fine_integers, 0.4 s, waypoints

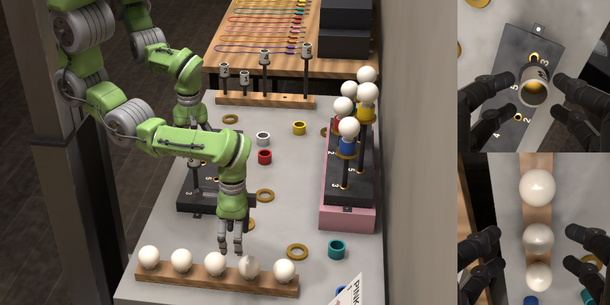R 457 -385 158, 0 0 -100, 0 100 0, 63, tips 18 -40 147, 18 39 147, -18 39 147, -18 -39 147. L 285 -75 194, 0 0 -100, -94 -34 0, 37, tips 19 26 146, 18 -27 147, -18 -26 147, -18 26 147. Base. Camera 679 -1436 1121, -17 81 -56, 98 18 -4
45724,-38529,15762,-17,-31395,-14,6254,1842,-3952,14682,1842,3902,14665,-1842,3902,14665,-1842,-3904,14666,28508,-7548,19374,25741,-17989,49,3651,1851,2596,14639,1842,-2655,14659,-1842,-2571,14654,-1842,2620,14658,0,0,0

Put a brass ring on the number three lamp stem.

50676,-33038,13435,-6,-31392,2,6300,1842,-3906,14662,1842,3943,14704,-1842,3943,14704,-1842,-3980,14705,31590,-5621,22702,25749,-18003,7,3545,1794,2600,14618,1842,-2635,14648,-1842,-2573,14662,-1842,2538,14668,11,-15,0
